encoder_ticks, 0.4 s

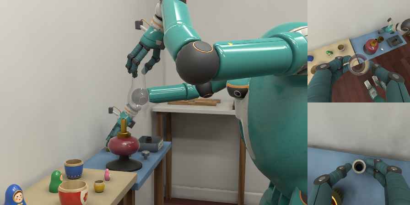R joints 51 43 -42 72 42 -57 120, 649 -279 42, 56 3 -83, 7 -100 1, 32, tips 0 -25 145, 12 24 146, -12 23 146. L joints 74 54 -30 120 -103 98 -50, 460 116 371, 45 -29 -84, -54 -84 0, 34, tips 0 26 145, 12 -24 146, -12 -26 146. Torso joints 486. Base. Camera 286 1242 441, 11 -98 -15, -99 -11 0
2625,2532,1566,2865,2530,1402,3412,32,0,-25,145,12,24,146,-12,23,146,2888,2663,1712,3415,873,3161,1481,34,0,26,145,12,-24,146,-12,-26,146,486,0,0,2048

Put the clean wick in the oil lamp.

2627,2536,1549,2863,2533,1414,3422,20,0,-20,145,12,17,146,-12,18,146,2888,2663,1712,3415,873,3161,1481,20,0,7,139,12,-8,141,-12,-10,142,487,0,0,2048
